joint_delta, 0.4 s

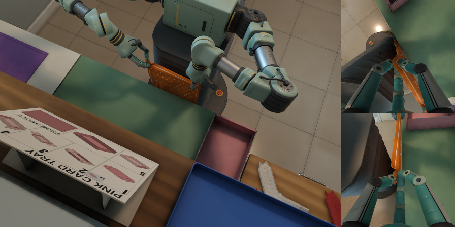R joints 89 65 -82 140 -84 62 -97, 311 -110 154, -7 71 -70, 85 -33 -42, 0, tips 0 -6 146, 11 0 148, 4 5 143. L joints 107 33 -86 138 -105 107 72, 307 116 155, 0 0 -100, 100 2 0, 0, tips 0 9 149, 5 -3 148, -5 -4 149. Torso joints 250. Base. Camera 876 246 1191, -36 -15 -92, -44 90 3

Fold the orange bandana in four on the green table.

R485467454414495484423535t500525483i464485471m520481478 L476507442431444482425542t500470480i468519470m536522467 T498 B500500500
